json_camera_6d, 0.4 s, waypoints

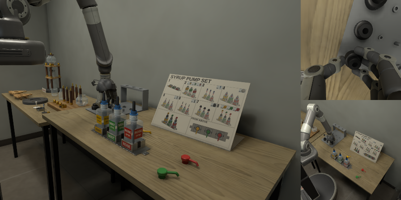R -253 46 1181, -1 96 27, 52 -23 83, 38, tips 0 -25 174, 30 16 175, 0 36 179, -30 14 174. Base. Camera 381, 3 -97 -23
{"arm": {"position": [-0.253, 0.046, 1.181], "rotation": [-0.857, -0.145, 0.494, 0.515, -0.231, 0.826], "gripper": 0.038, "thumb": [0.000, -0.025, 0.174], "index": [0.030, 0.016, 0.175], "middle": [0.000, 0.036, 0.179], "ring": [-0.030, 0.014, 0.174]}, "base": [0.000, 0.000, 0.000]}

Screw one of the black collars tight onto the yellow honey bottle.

{"arm": {"position": [-0.241, 0.001, 1.113], "rotation": [-0.993, -0.068, 0.097, 0.112, -0.266, 0.958], "gripper": 0.024, "thumb": [0.000, -0.002, 0.165], "index": [0.030, 0.011, 0.173], "middle": [0.000, 0.004, 0.169], "ring": [-0.030, 0.011, 0.173]}, "base": [0.000, 0.000, 0.000]}
